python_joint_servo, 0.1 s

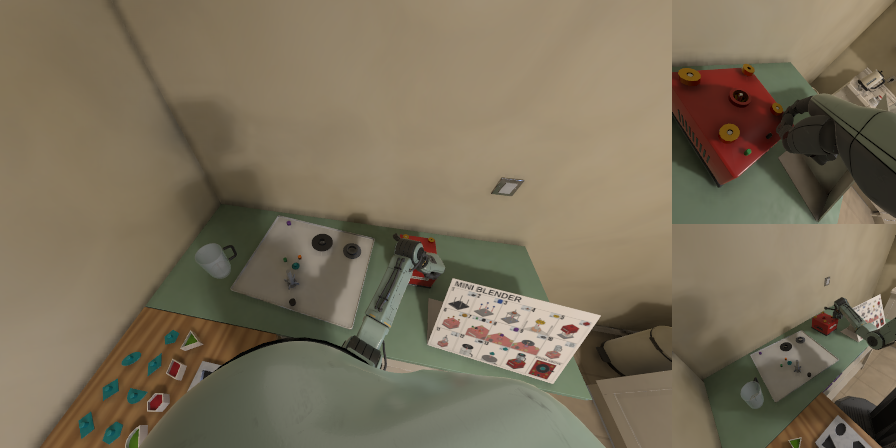R joints 59 17 90 -27 -80 46, 316 -547 141, 0 0 -100, -28 -96 0, 0, tips 42 93 114, 37 132 145, 7 48 77, -13 45 71. Torso joints 826. Base. Head -29 49. Camera 98 -40 952, 57 -31 -76, -48 -88 0
arm.servo_j([1.033, 0.293, 1.563, -0.463, -1.404, 0.797])
arm.gripper.move(0.000)
arm.move_thumb(0.042, 0.093, 0.114)
arm.move_index(0.037, 0.132, 0.145)
arm.move_middle(0.007, 0.048, 0.077)
arm.move_ring(-0.013, 0.045, 0.071)
torso.move(0.826)
base.move(0.000, 0.000, 0.000)
head.move(-0.499, 0.861)

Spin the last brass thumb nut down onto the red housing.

arm.servo_j([1.031, 0.310, 1.575, -0.461, -1.432, 0.784])
arm.move_index(0.036, 0.132, 0.145)
